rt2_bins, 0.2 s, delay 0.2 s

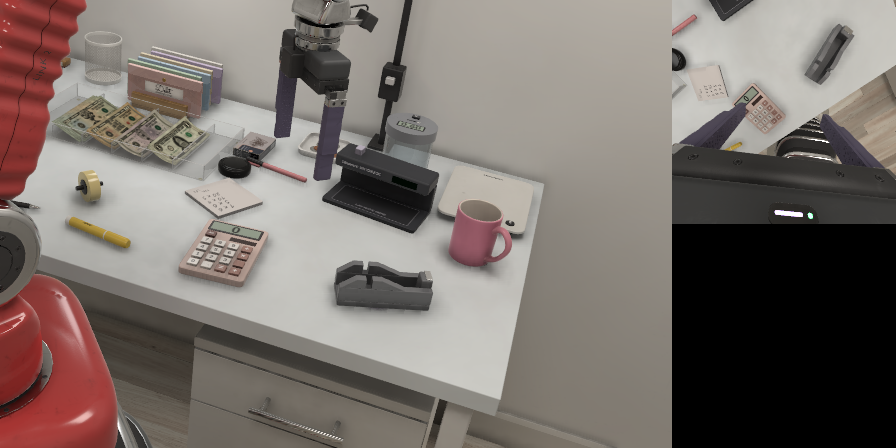R 514 188 226, 0 0 -100, 0 -100 0, 128. Camera -38 -799 784, 46 72 -51, 88 -46 14

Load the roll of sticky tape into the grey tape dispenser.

0 115 145 123 128 128 132 102
